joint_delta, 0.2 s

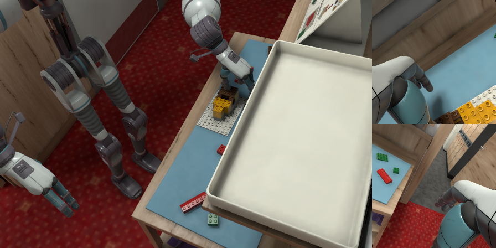R joints -32 66 30 136 49 -63 34, 426 -436 248, 1 1 -100, 100 1 1, 119, tips 21 -14 152, 30 130 154, 6 130 155. L joints 22 50 -37 121 14 -72 58, 574 254 110, 9 1 -100, -99 -14 -9, 50, tips 20 -10 153, 21 -106 155, 9 -54 93. Torso joints 568. Base. Camera 1048 -470 1096, -44 40 -80, 78 62 -12

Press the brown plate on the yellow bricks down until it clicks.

R504503499501500499503500t500500500i500500500 L490497497490480518505499t501500500i500501499m500500499 T499 B500500500
